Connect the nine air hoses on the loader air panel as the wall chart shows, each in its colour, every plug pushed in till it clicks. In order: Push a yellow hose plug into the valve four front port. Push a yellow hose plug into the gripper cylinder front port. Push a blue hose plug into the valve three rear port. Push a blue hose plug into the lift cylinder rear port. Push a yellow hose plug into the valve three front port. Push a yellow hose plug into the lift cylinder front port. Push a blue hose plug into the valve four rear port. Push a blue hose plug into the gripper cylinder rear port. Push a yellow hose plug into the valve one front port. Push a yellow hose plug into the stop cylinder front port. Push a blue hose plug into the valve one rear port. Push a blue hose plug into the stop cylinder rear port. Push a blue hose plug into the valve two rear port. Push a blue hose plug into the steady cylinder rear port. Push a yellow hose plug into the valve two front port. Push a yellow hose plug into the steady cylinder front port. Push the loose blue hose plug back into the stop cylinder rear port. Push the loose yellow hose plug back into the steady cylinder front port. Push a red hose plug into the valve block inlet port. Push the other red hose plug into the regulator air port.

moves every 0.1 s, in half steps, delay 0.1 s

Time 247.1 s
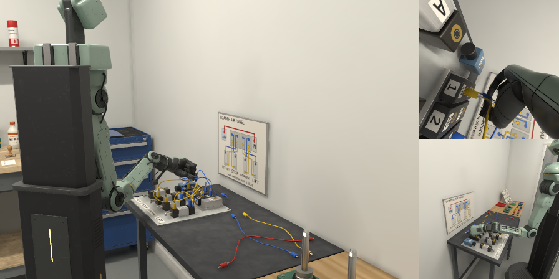C511 R490640732591541488513500599000t525541629i525567631m508554575r486552567e404630631

hold
Rt500509496i502491495
Rt500511495i502489494
Rt501512494i503488493
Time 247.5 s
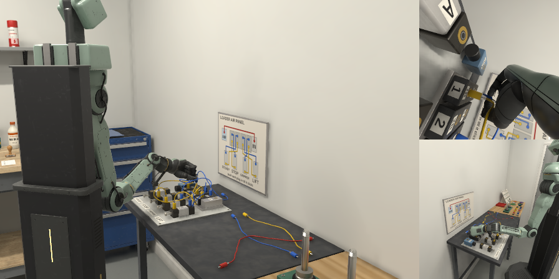C511 R490641732590541488513500599001t523541629i525567631m508554575r486552567e404630631

R500502500501500497500t500511495i502489494
R500506500500500491500t500508497i501492496
R497512499501500488500t500509496i500491495
R496518500503500487500
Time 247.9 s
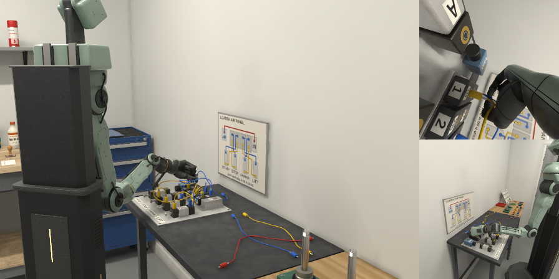C511 R490641732592537488513499599001t522541629i524567632m508554575r486552567e403630629

R498520501501500488500t501510495i502490494
R500520500t502512495i503488494
R501514502t502513494i503487492
Rt502515493i502486491
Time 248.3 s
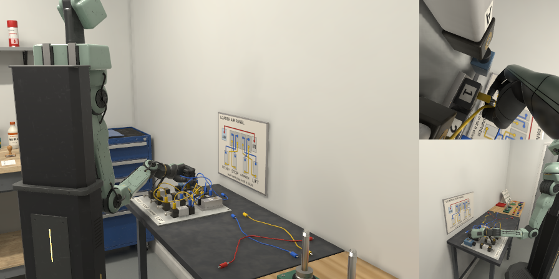C511 R490644732594532489513498599000t521541629i526567632m508554575r486552567e402630628

Rt503516492i501484490
hold
R499506498
hold
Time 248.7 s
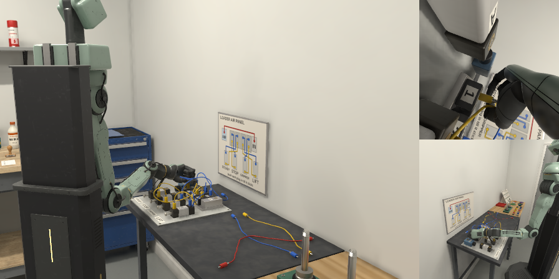C511 R490645732594532489513498599000t519542628i524567632m508554575r486552567e402630628

Rt505519490i504481487m500500501
R502510499t506521489i505479486
R502516499
R503524496
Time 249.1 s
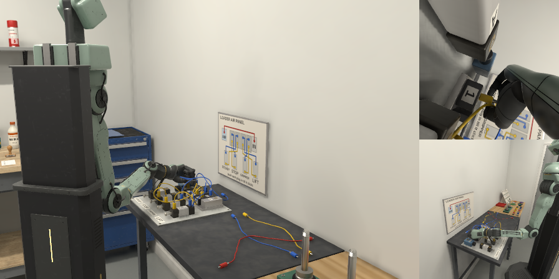C511 R490646732594532489512497599000t519542628i524567632m508554576r486552567e402630628

R503528496
hold
R503520496
R504512495
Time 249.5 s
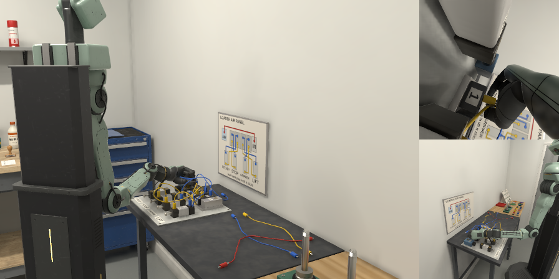C511 R490647732594532489512497599000t518543628i524568632m508554576r486552567e402631628

R504500495
R503498496
hold
hold
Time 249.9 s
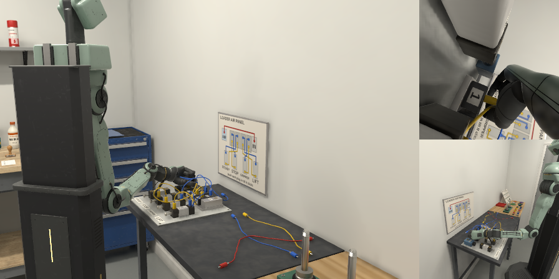C511 R490647732594532489513498599000t520542628i524567632m508554576r486552567e402631628

R504500498t505520489r500500501
Rt504512493i503488491m500499504r500499504
Rt503500499i500503497m500498509r500499507
Rt503492501i499511498m500499508r500497511
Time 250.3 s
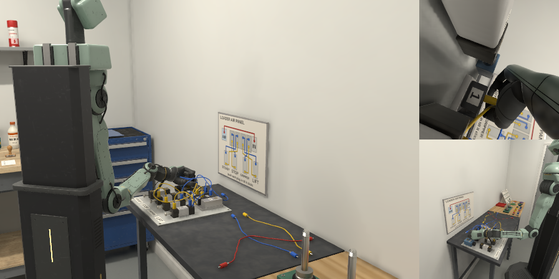C511 R490647732594532489513498599000t520542628i525568631m508553580r487551571e402631628

Rt502490502i498512499m500500507
Rt501490501i498510500m500500506
Ri499503500r500500502
hold
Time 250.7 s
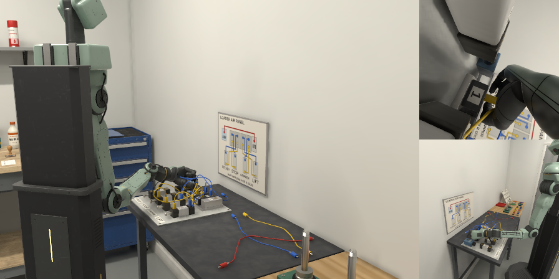C511 R490647731594532488513498599016t522532629i523580630m508552589r487548579e402631628

Ri500498501
hold
Rt500501500
R496498500
R491492500t500502500
R485486501
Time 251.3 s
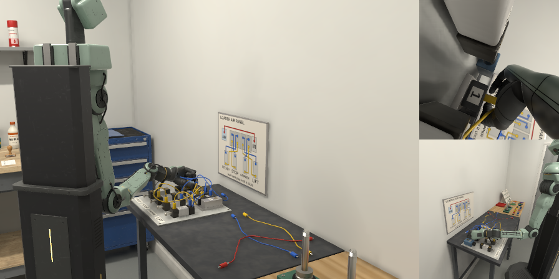C511 R490647731594532488513498599014t522532629i523579631m508552589r487548580e402631628

R481474503t500502500
R481456503
R491442500505504504500
R511430499518508513500
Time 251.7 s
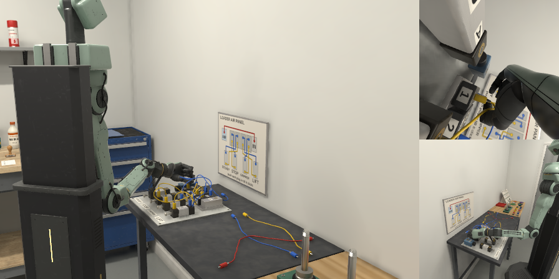C511 R486639732594532489513497599013t522534629i523578631m508552589r487548580e402631628

R531422495532510524500
R554422491548514536500
R570428487558518544500
R576442486561518550500
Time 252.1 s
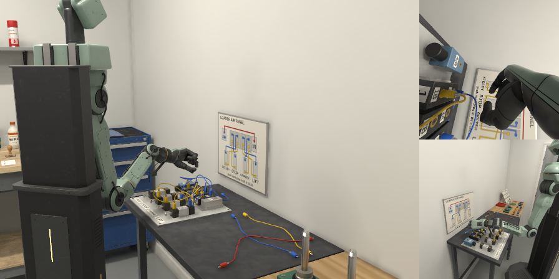C511 R492625731586551492523477595012t522534629i523578631m508552589r487548580e405629632

R574464487559516553500
R568500488551516557500
R564534490543516563500
R560562490537516569500
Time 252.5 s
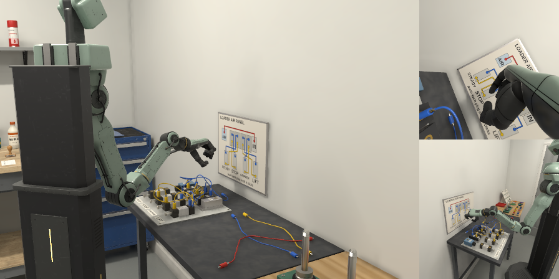C511 R509621729552584514554455571012t522534629i523578631m508552589r487548580e419626638

R558578491534518570500
R555586490531518574500
R551584490527518571500
R540582491522518561500
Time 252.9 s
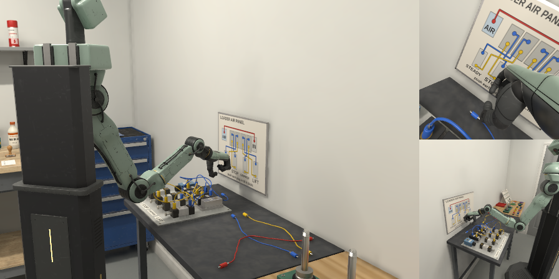C511 R519639727503594534582478553012t522534629i523578631m508552589r487548580e433621638

R529578494515514546500
R514570497506508526500
R504558500503504510500
R498542501
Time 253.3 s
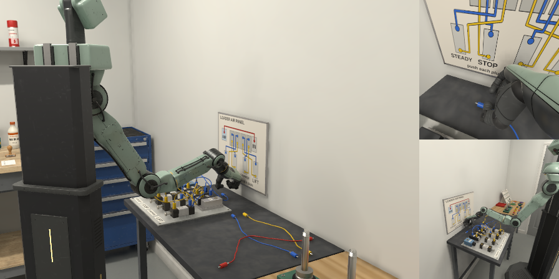C511 R524655727478587543590500544012t522534629i523578631m508552589r487548580e439618638

R497526499
hold
hold
R500500500
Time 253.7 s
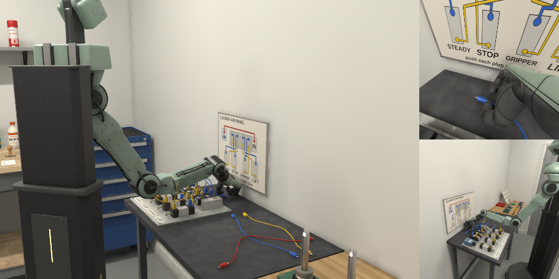C511 R524659727479587544590500544012t522534629i523578631m508552589r487548580e439618638

hold
R499504503
R495514512
R491522518500498500500t500502500i501497500
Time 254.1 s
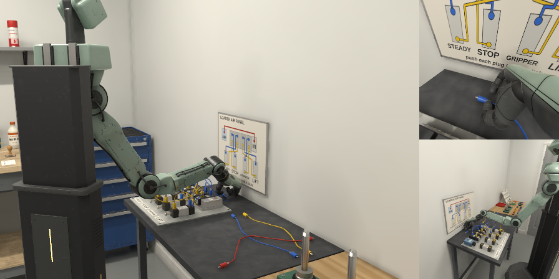C511 R523661728479587544590500544012t522534629i523578631m508552589r487548580e439618638

R494524514t500500499i500498499
R497520508t500505498i501495497m500500498r500500498
R496512502t500501500i500499500m499500500r500499500
Ri500499500r500499500
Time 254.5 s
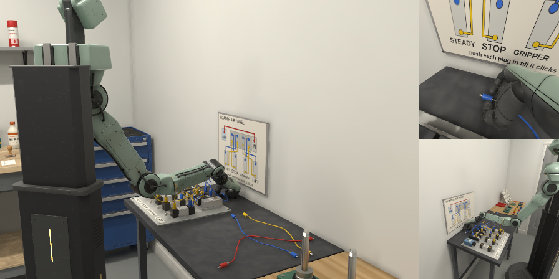C511 R522665730478587543590500544007t523537627i524575629m508552588r487548579e439618639

R500504500t500504499i501495499m500500498r500500498
Rt501509497i502490496m500500496r500500496
Rt500513495i502487494
R500500500t500511496m500500496r500500496
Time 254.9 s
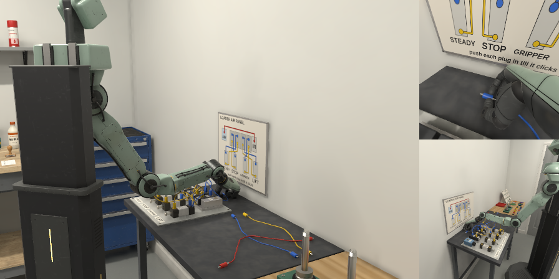C511 R522665730478587543590500544000t524542626i525569628m508552585r487548576e439618639

R500490500i501491497m500500496
R500476500t500507498i501493498r500500497
R498458501t500502499i500496499m500500496r500501497
R497452499m500500496r500501497
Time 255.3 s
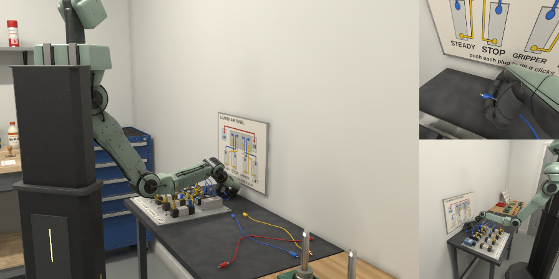C511 R522660730479587544590500544000t522542627i524569629m508552581r487548572e438618639

R499462498r500501497
R500476500t501504498i501496498m500501497r500501497
R501488502t501503499i501497499r500501498
Rt501506499i501495499m500501498r500502498
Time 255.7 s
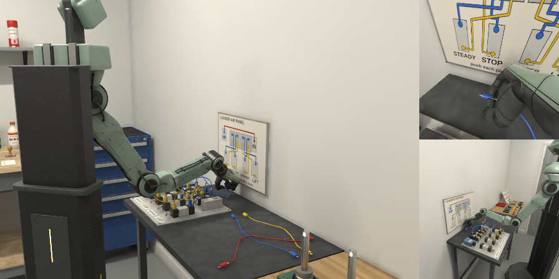C511 R522654730479587543590500544001t522541627i525569629m508553577r487550568e439618640

hold
hold
R492480497495498489500t501506498i501493497r500501500
R485456497488494477500
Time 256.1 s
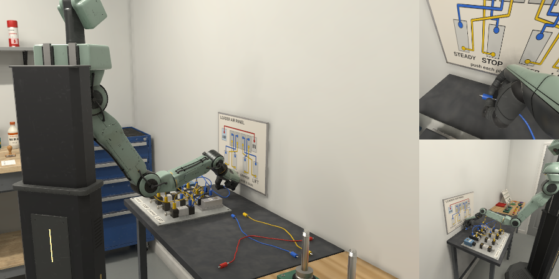C511 R522652730481589542589498545000t522542628i525569630m508554576r487551567e438618640

R475430495482492464500t501507497
R467410492476492456500t501509496i501491495
R457394490469494453500t502511496i502490495
R449384488466498450500t501512495i502489494
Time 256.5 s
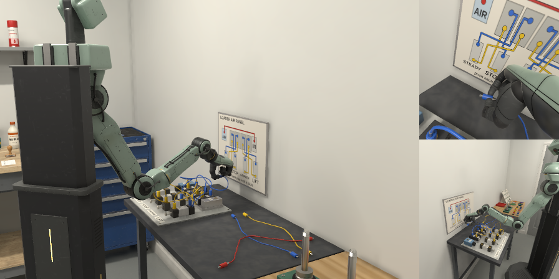C511 R516633727509596525583479552000t522542628i524569630m508554576r486552567e430621641

R435394482462502452500t502514494i503487493
R414418477461506459500t502514493i503486492
R396448472460508466500
R387478468460508473500
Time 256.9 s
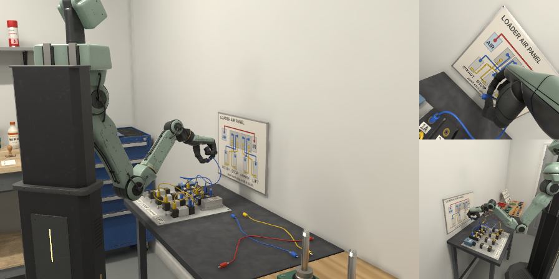C511 R499615721540591498576468556000t522543629i529569631m508554576r486552567e418624644

R386504466455508478500
R390524469448510482500
R396542472442512483500
R408560477437514483500
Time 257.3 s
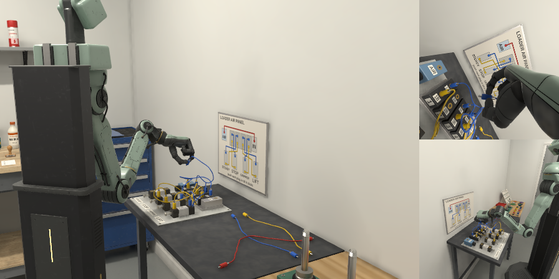C511 R475618712553576463576477561000t522543629i530568631m508554576r486552567e404626643

R426574482438514484500t504514492
R449578488451510487500
R471574492469506491500
R489566497485504497500
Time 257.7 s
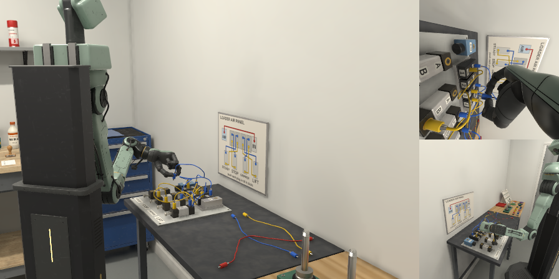C511 R464632708556553437578490561000t522542629i530568631m508554576r486552567e399627643

R497556499
R500540500t502515492i497486492
R500526500t502513493i497488493
Rt501509496i497491496r500500499
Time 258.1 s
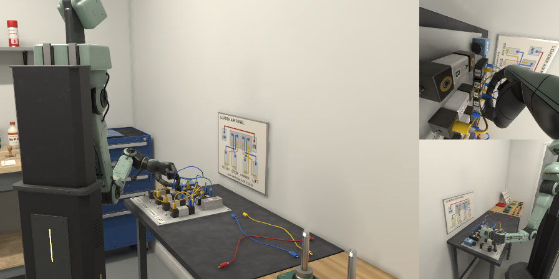C511 R463643708556550434579492561000t521543629i526569631m508554576r486552567e399627641

R499502498501500502500t502507497i500492497
hold
R500500500i501492496
Rr500500501
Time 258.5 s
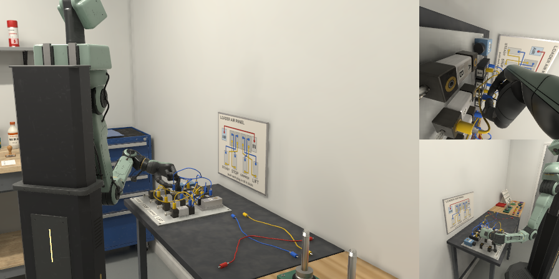C511 R463643708555550434579493561000t521542629i525568631m508554576r487552567e399627641

R499504503496500497500
R499510503492500493500
R499514503491500491500
R499518503493500495500
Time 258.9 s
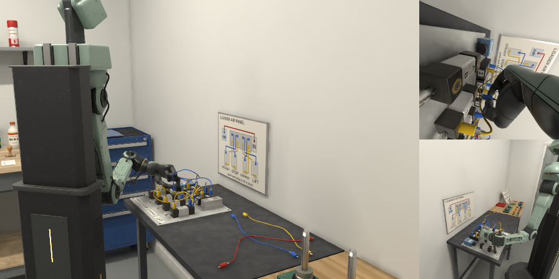C511 R463645708557545431579492561000t522542629i524568631m508554576r486552568e398627642

R499516503496500497500
R500512500
R500510500t502509496i502491495
Rt502510495i502490494
